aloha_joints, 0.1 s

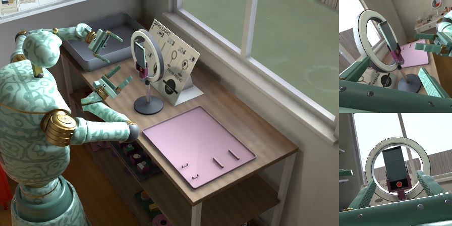R joints 76 4 -99 108 -11 -125 -49, 501 66 1061, 89 8 45, 10 -99 -1, 92. L joints 67 76 -53 109 -38 45 -122, 529 233 1085, 40 -91 -13, -74 -23 -63, 110. Torso joints 251. Base. Camera -226 -1600 2328, 39 66 -64, 86 -51 0
[1.166, 1.326, -0.919, 1.897, -0.661, 0.788, -2.132, 1.00, 1.319, 0.071, -1.721, 1.886, -0.190, -2.182, -0.857, 0.84, 0.251, 0.000, 0.000, 0.000]

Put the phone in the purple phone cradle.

[1.165, 1.326, -0.919, 1.897, -0.661, 0.787, -2.132, 1.00, 1.300, 0.067, -1.727, 1.895, -0.204, -2.201, -0.857, 0.96, 0.251, 0.000, 0.000, 0.000]
